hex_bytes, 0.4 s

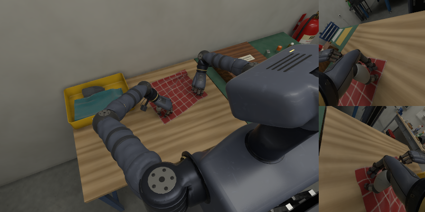R 235 860 719, -1 100 -2, -22 -2 -98, 24, tips 15 11 124, 24 53 126, 6 47 125, -10 40 66, -22 39 59. L 20 859 561, 2 100 0, -98 2 18, 14, tips 15 -21 125, 24 -47 125, 6 -51 125, -10 -40 66, -22 -39 60. Base. Camera 875, -1 81 59, 100 1 0

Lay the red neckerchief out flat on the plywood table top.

800800800800800800F378038B57F27EF7C27E98007C37E58017FE7E78058007ED800800800800800800FFF7FB7B47FE800800800800821801800800800800800800800800800
